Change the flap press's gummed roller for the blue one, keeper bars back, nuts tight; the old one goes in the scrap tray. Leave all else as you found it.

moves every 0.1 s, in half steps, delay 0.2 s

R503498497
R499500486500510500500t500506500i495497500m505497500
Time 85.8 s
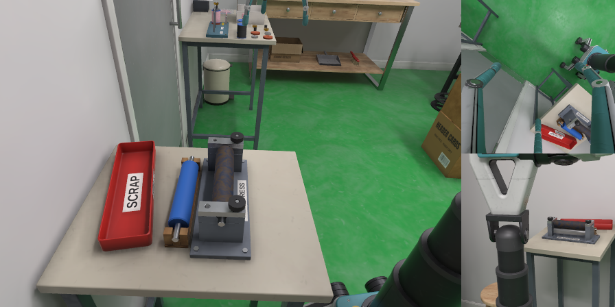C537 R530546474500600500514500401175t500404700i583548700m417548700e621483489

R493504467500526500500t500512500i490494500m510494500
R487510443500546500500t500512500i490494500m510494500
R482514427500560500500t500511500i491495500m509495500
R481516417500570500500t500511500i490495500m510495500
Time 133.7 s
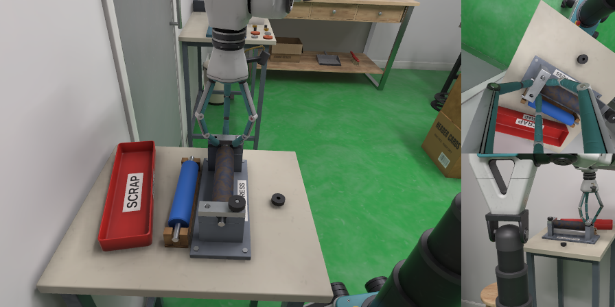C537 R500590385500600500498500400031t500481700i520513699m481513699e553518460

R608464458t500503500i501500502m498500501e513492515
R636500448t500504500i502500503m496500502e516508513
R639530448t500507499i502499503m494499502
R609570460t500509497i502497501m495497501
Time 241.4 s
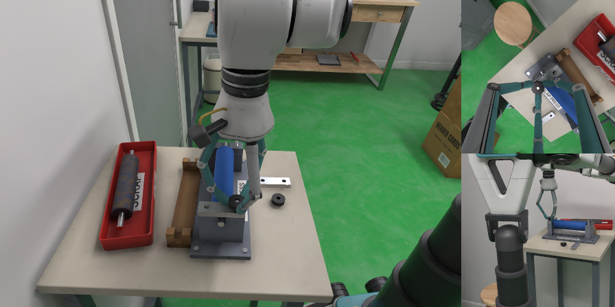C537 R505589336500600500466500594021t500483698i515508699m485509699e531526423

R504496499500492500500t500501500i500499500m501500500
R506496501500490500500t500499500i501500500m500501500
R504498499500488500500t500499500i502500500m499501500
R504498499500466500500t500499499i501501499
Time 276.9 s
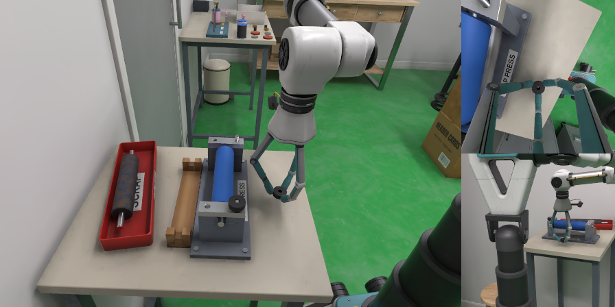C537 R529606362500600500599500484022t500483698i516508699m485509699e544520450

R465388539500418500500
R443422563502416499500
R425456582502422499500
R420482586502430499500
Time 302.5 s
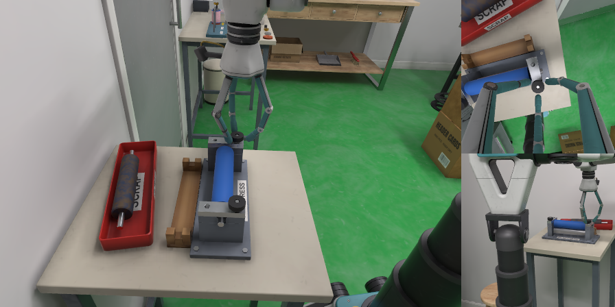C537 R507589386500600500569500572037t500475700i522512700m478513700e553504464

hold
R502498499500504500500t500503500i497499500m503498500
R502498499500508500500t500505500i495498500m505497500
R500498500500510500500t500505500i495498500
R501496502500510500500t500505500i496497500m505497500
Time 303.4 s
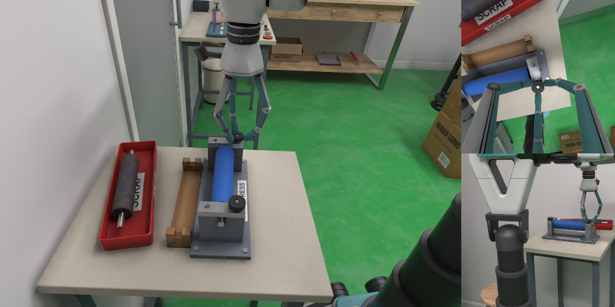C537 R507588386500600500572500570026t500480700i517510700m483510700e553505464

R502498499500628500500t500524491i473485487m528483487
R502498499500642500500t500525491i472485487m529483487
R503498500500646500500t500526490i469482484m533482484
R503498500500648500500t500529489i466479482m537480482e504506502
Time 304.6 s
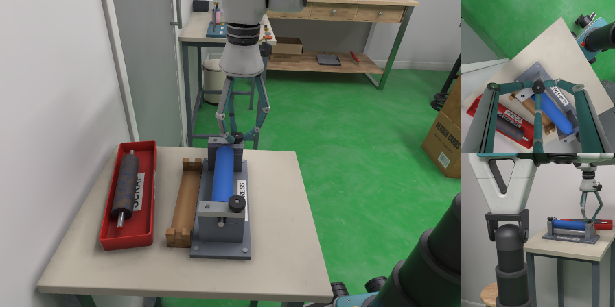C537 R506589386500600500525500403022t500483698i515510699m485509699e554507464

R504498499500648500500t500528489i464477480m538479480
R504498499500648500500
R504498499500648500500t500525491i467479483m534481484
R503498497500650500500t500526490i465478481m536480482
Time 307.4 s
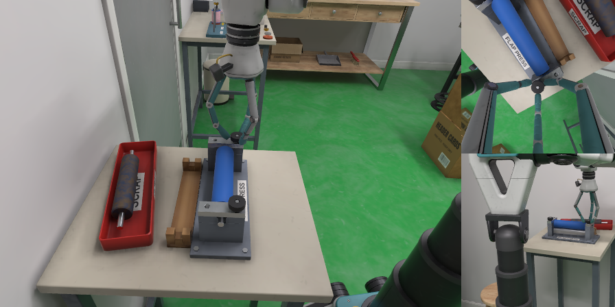C537 R506589386500600500446500584034t500476699i520511699m480511699e554513464

R502496499500352500500
R502498499500352500500
R503496497500352500500
R504498499501352502500e503490503
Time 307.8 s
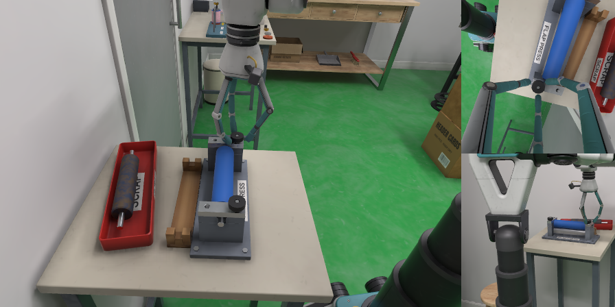C537 R506589386500600500401500516037t500475699i522512699m479513699e554511464

R503498497501352502500
R502498499501352502500
R502498499500352500500
R502496499500352500500e500484503
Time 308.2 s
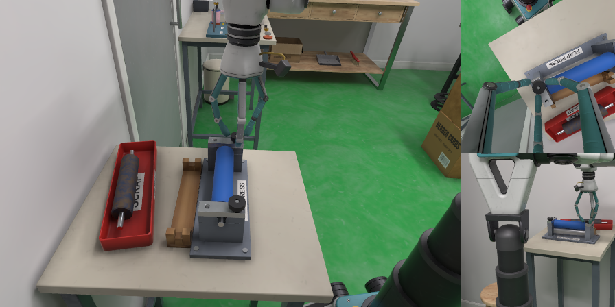C537 R507589386500600500422500438037t500475699i522512699m478513699e554510464

R502496499500352500500
R503496497501352502500
R503498497501352502500
R503498497503352500500
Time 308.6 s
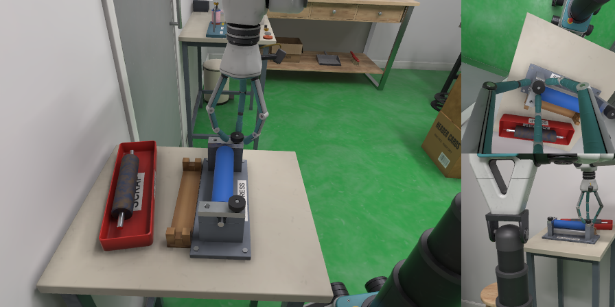C537 R506589386500600500494500400037t500475699i522512699m478513699e554508464

R503498497502352499500
R503498497502352499500e500488503
R503498497500352500500
R502498499500352500500
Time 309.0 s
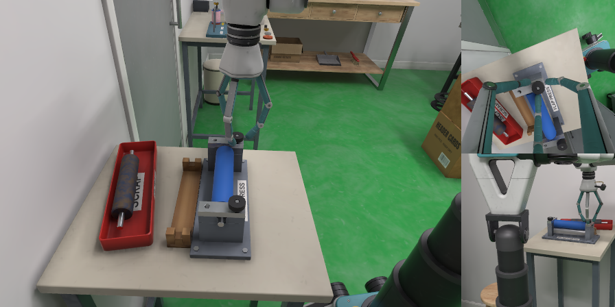C537 R507589386500600500570500428037t500475699i522512699m478513699e553507464

R502498499500352500500
R502496499501352502500e504492505
R502496499500352500500
R503496497500358500500
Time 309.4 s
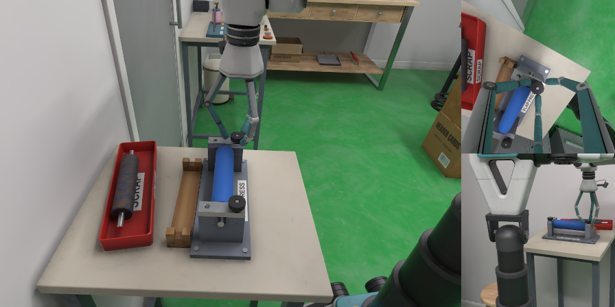C537 R507589386500600500600500503037t500475699i522512699m478513699e553506464

R504498499500398500500
R503498497500442500500
hold
R502498499
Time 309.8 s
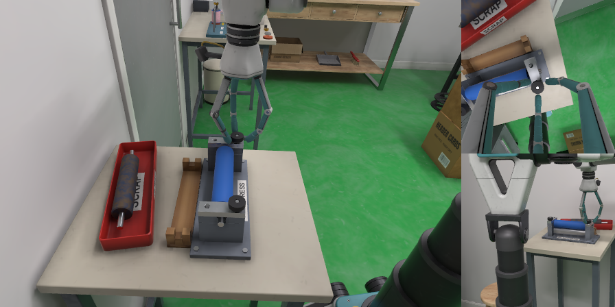C537 R507589386500600500573500568037t500475699i522512699m478513699e553505464

hold
hold
R503498497498504501500t500504500i496498500m504498500
R503498497498508501500
R503498497500510500500t500504500i496498500m504498500
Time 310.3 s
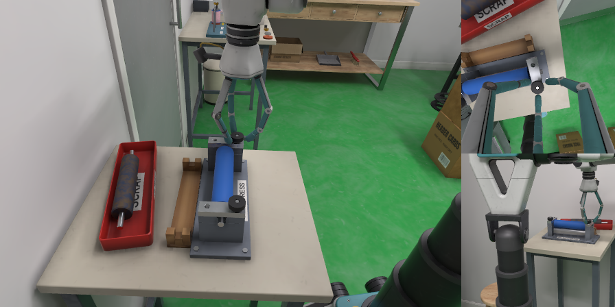C537 R506589386500600500569500572037t500475699i522512699m479513699e553505464

R502498499500510500500t500504500i496498500m504498500
R502498499500510500500t500499500i496498500m504498500
R502498499501518502500i496498500m500499500e503494503
R503498500501550502500t500507498i492495497m508494497
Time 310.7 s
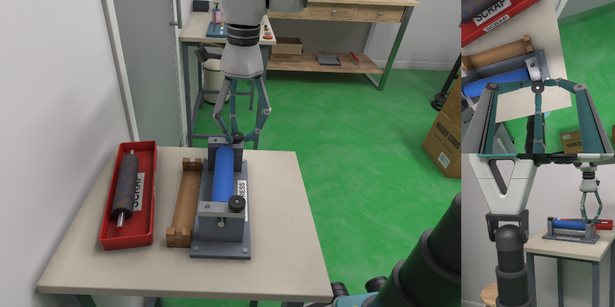C537 R506589386500600500573500568027t500480699i517510699m483510700e553505464

R503498497500590500500t500524492i474485488m527484488
R502498496500620500500t500530489i465481482m536479482
R503496497500634500500m535478482
R503496497500636500500t500526490i464485483m533476483e503502503
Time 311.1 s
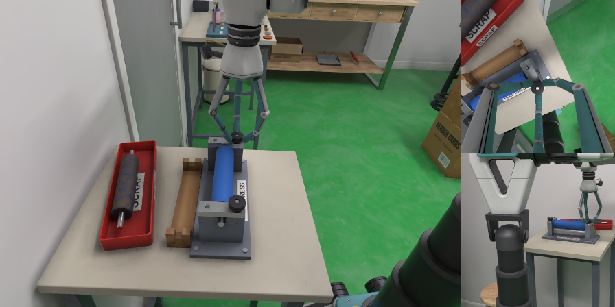C537 R506589386500600500591500543022t500482698i515506699m486511699e553504464

R502496499500638500500i463486483m531475483
R502496499500638500500i462487483m531474483
R502496499500638500500
R502496499500638500500
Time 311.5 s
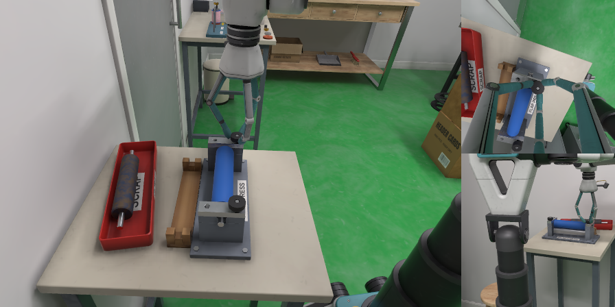C537 R507590386500600500595500468021t500483698i515505699m487512699e553506464

R502496499500638500500
R502496499500640500500t500527490i460486481m534473481e505504503
R502496499500640500500t500531488i456483477m539470477
R502496499500638500500t500534485i451481473m543467473
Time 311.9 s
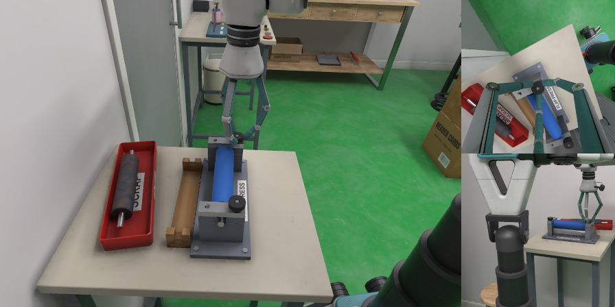C537 R507590386500600500545500411021t500483698i515506699m486511699e553507464

R502496499500638500500t500536484i449480471m545466470
R500496500500638500500
R500496500501638502500i449481471e505506503
R500496500501638502500m544466471
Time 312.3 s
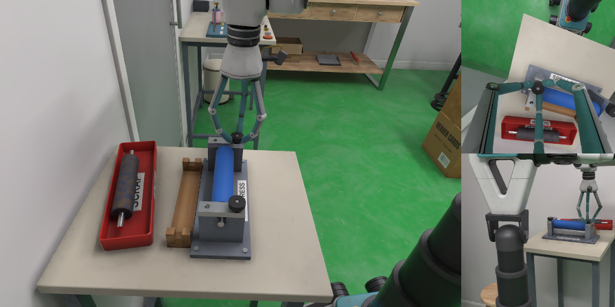C537 R507590386500600500469500405021t500483697i515506698m486511699e554509464

R500496500500634500500
R501496502500610500500i448482471
R501496502500582500500
R501496502500560500500
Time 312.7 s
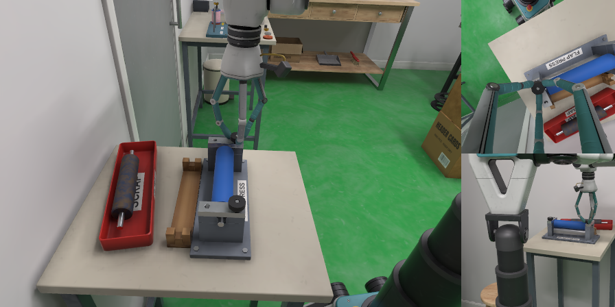C537 R507590386500600500412500453021t500483697i515506698m486511699e554510464

R501496502500550500500i447483471m544465471e503496503
R501496502500546500500
R501496502502544499500
R501496502502544499500
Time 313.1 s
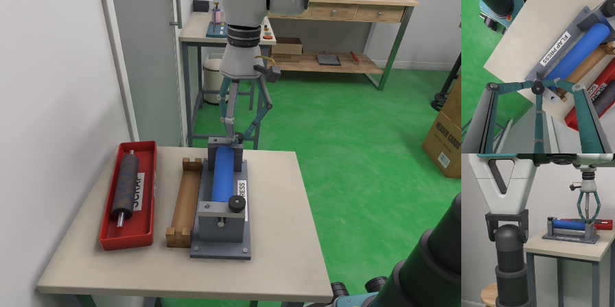C537 R507590386500600499401500487021t500483697i514507698m486511699e554511464

R503496503500546500500i447484470m543465471
R503496503500546500500
R503496503500546500500t501535485i446485471m543464471
R503496503500546500500
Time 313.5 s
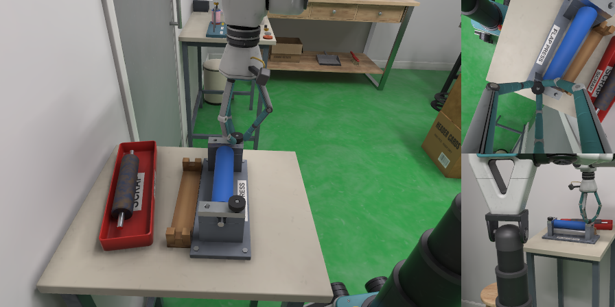C537 R506590386500600500401500512021t500483697i515507698m486511699e554511464

R503496503502546499500
R504496505502546499500i448483471m546467471
R504496505502544499500
R504496505500544500500
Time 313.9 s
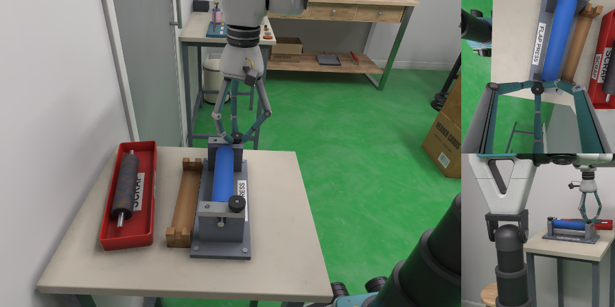C537 R506590385500600500407500537021t500483698i512509698m483509699e554512464

R505496503500544500500i449483471m547468470
R505496503500546500500e504496505
R505496503500544500500
R505496503500536500500
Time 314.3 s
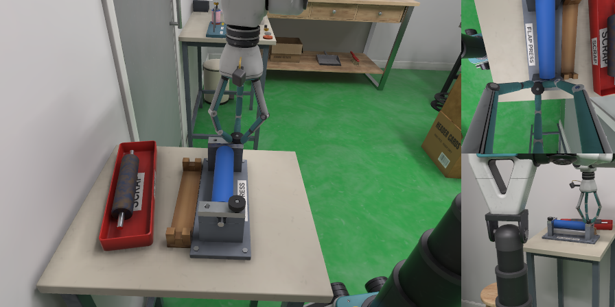C537 R506590385500600500419500559021t500483698i513509698m484510699e555513464

R505496503502528499500
R505496503502520499500
R505496503502518499500
R505496503500516500500t500534485i448486471m546466469
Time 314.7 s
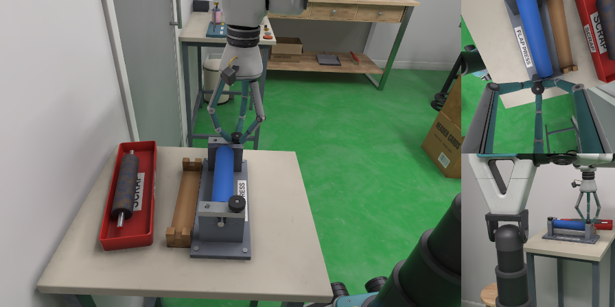C537 R506590386500600500433500574021t500483698i514507698m485511699e555512464

R505496503500516500500
R505496503500516500500i447487471m546464468
R505496503500516500500
R505496503500516500500i446488471m545464470
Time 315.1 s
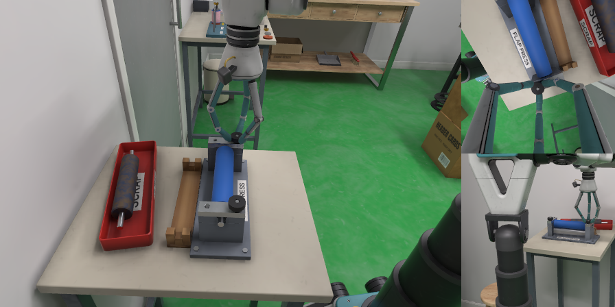C537 R506590386500600500439500580021t500483697i514506698m486512699e555513464

R505496503500516500500
R505496503502516499500
R505496503502516499500
R504496502502516499500t501534486i445489471m544463469
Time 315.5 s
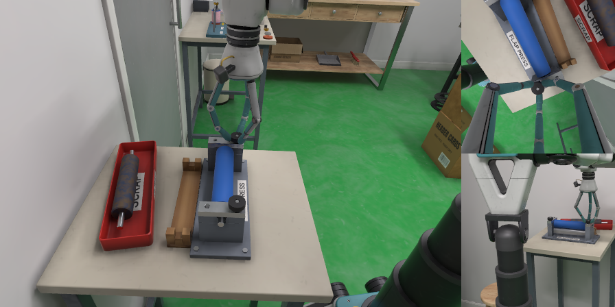C537 R506590386499600499447500584021t500483697i514506698m486512699e555513464

R505496503500516500500
R507496502500516500500t501533486i445491470m543462469
R504498499500500500500
hold
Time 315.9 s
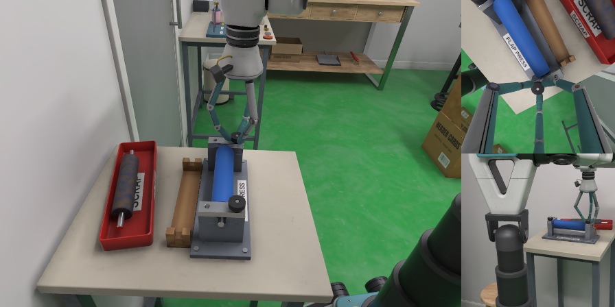C537 R506590386500600500454500589020t500483697i514506698m486512699e555513464

hold
Rt501533486i445491470m543461470
hold
Rt501531487i447489471m544465471
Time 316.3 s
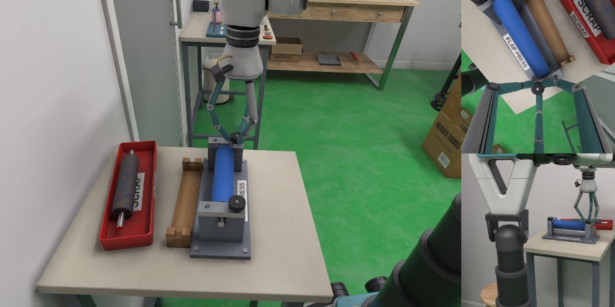C537 R506590386499600500453500588020t500484697i514507698m485512699e555513464

R504496499t500515495i475491490m522482490
Rt500499500i500500501m500500501
Ri500501500m499500500
Rt500499500i500502500m498500500
Rt500499499i500502499m498500499
Rt500498500i501503500m497501500
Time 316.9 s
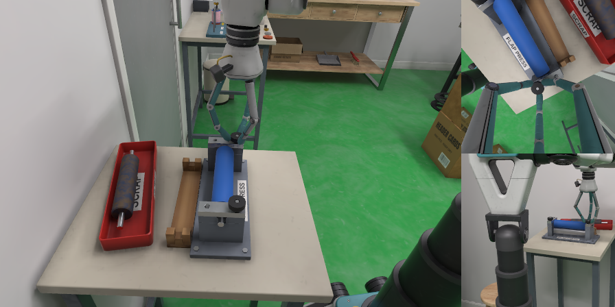C537 R506589386500600500453500588025t500481698i517506699m484513700e554513464

Rt500489501i510508500m491503500
Rt500484502i517513500m487506501
Rt500480501i518512500m484507500
Rt500483501i514509500m485507500
Rt500490500
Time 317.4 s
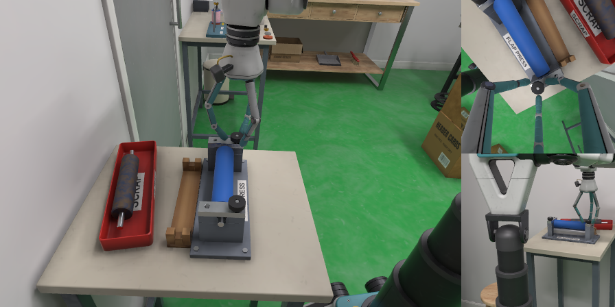C537 R506590386500600500453500588046t500470699i526515699m475516699e554513464

hold
Rm498501500
R502498499i502501500
hold
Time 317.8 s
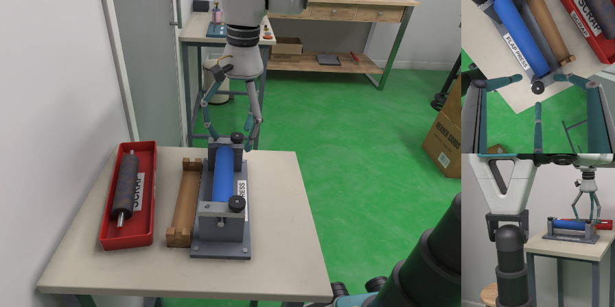C537 R506590386500600500453500588078t500454699i539523699m460523699e554513464

hold
Ri503501501
R502496499
R502484499
R502464499i504501500
R508438504500492500500
R519414513500478500500i499500500
R534396529500458500500i498500500
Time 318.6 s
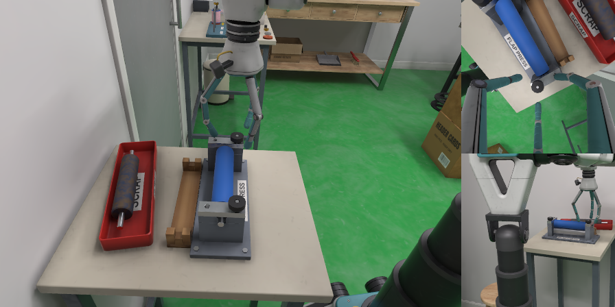C537 R506587386500600500453500588080t500454699i542523700m460523699e554513464

R550388545502438499500
R556390552502430499500
R555398551502430499500
R547412544502438499500
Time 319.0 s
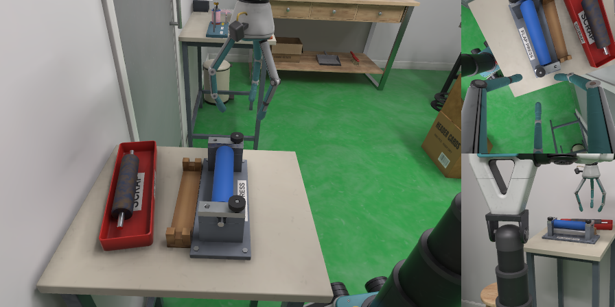C537 R511571391499600500433500574080t500454699i541524700m460523699e558506468

R540428537502448499500
R530444527502460499500
R524458519502470499500
R515472511502482499500
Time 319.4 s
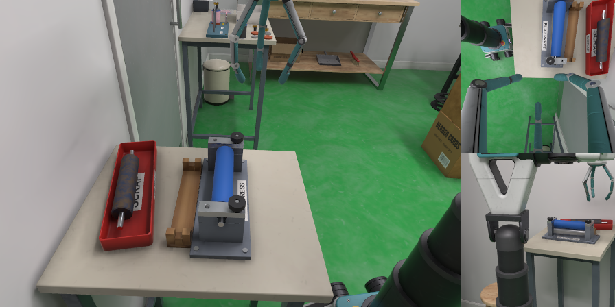C537 R519557399499600500412500547080t500454699i541524700m460523699e566499474

hold
hold
hold
R503498497500500500500
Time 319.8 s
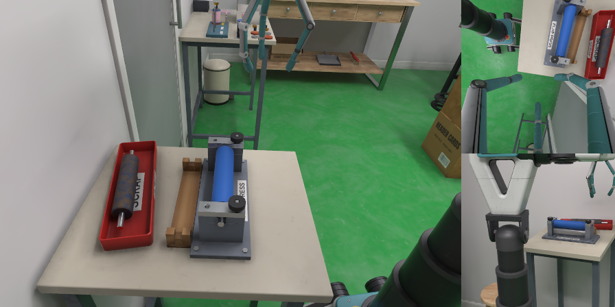C537 R521553401500600500407500537080t500454699i541524700m460523699e569497476

hold
hold
hold
hold
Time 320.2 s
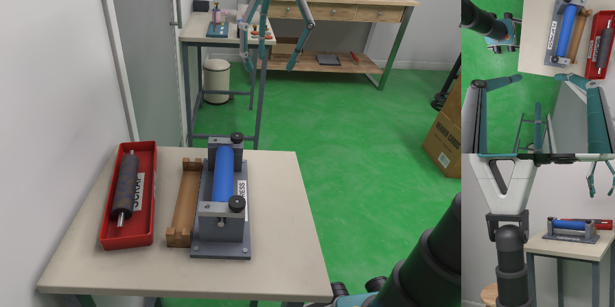C537 R521553401500600500407500537080t500454699i541524700m460523699e569497476

hold
hold
hold
hold
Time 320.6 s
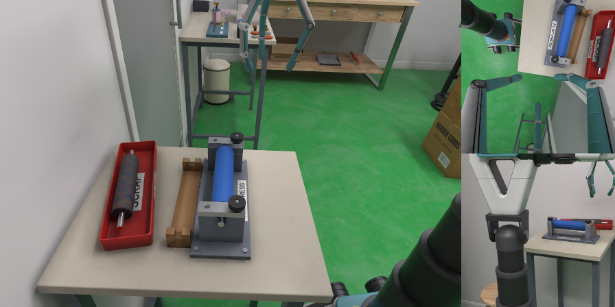C537 R521553401500600500407500537080t500454699i541524700m460523699e569497476

done
